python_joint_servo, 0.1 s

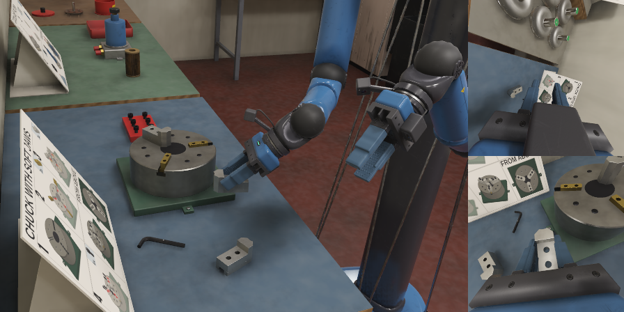R joints -31 1 97 -45 -78 -113, 532 -120 99, 63 -43 -65, -56 -83 0, 34. L joints 0 2 135 0 -87 84, 545 217 298, 77 0 -64, 64 -11 76, 30. Torso joints 783. Base. Camera 1165 585 685, -59 -64 -49, -76 65 6
right.servo_j([-0.550, 0.023, 1.695, -0.785, -1.357, -1.966])
right.gripper.move(0.034)
left.servo_j([0.000, 0.032, 2.355, -0.003, -1.514, 1.461])
left.gripper.move(0.030)
torso.move(0.783)
base.move(0.000, 0.000, 0.000)

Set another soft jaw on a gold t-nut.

right.servo_j([-0.427, -0.070, 1.915, -0.700, -1.321, -2.198])
right.gripper.move(0.000)
left.servo_j([0.001, 0.031, 2.355, -0.003, -1.513, 1.461])
